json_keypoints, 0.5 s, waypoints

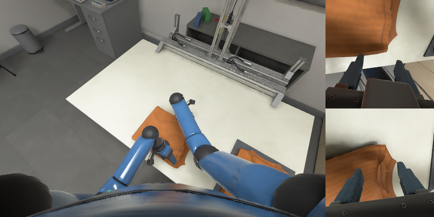R 482 -157 76, -26 -39 -88, -49 -73 47, 67. L 298 -32 75, -27 -39 -88, -49 -73 47, 62. Base. Head 0 58. Camera 99 0 898, 53 0 -85, 0 -100 0
{"right": {"points": [514.0, -111.0, 181.8, 503.8, -125.4, 55.4, 461.2, -189.0, 95.8]}, "left": {"points": [330.1, 14.2, 181.4, 278.0, -62.1, 94.6, 318.3, -2.2, 56.3]}, "base": [0.0, 0.0, 0.000], "head": [-0.001, 1.012]}

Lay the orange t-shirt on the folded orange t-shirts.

{"right": {"points": [514.2, -110.9, 182.1, 502.8, -127.1, 56.9, 462.6, -187.1, 94.9]}, "left": {"points": [330.3, 14.2, 181.7, 278.2, -62.1, 94.9, 318.6, -2.2, 56.6]}, "base": [0.4, 0.5, 0.000], "head": [-0.001, 1.010]}
